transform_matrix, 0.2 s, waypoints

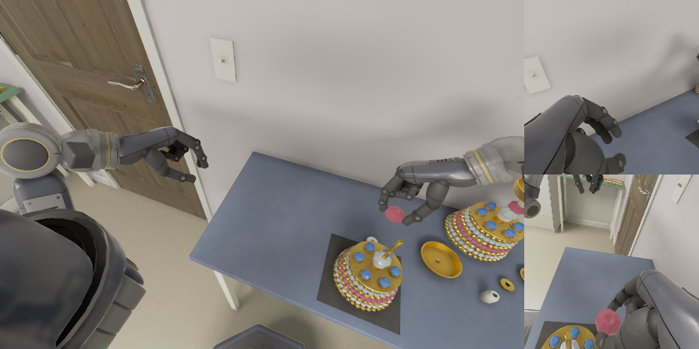R 419 -130 236, -38 13 -92, 33 95 0, 17, tips 15 24 124, 15 68 125, 6 45 62, -10 43 56, -22 41 51. L 342 262 283, 17 -54 -82, -94 17 -30, 19, tips 15 -30 124, 24 -64 125, 6 -64 125, -10 -40 66, -21 -40 59. Base. Camera 105 28 628, 60 23 -76, 36 -93 0
right matrix: -0.866 0.326 -0.379 0.419 0.297 0.945 0.134 -0.130 0.402 0.004 -0.915 0.236; gripper: 0.017; thumb: 0.015 0.024 0.124; index: 0.015 0.068 0.125; middle: 0.006 0.045 0.062; ring: -0.010 0.043 0.056; little: -0.022 0.041 0.051
left matrix: -0.302 -0.938 0.170 0.342 -0.824 0.167 -0.542 0.262 0.480 -0.304 -0.823 0.283; gripper: 0.019; thumb: 0.015 -0.030 0.124; index: 0.024 -0.064 0.125; middle: 0.006 -0.064 0.125; ring: -0.010 -0.040 0.066; little: -0.021 -0.040 0.059
base: 0.000 0.000 0.000

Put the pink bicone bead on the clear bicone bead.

right matrix: -0.890 0.217 -0.400 0.383 0.199 0.976 0.087 -0.140 0.409 -0.002 -0.912 0.254; gripper: 0.002; thumb: 0.016 0.042 0.119; index: 0.017 0.051 0.120; ring: -0.010 0.042 0.057; little: -0.021 0.041 0.052
left matrix: -0.302 -0.938 0.171 0.342 -0.824 0.167 -0.541 0.262 0.479 -0.304 -0.823 0.283; gripper: 0.020; little: -0.021 -0.040 0.058
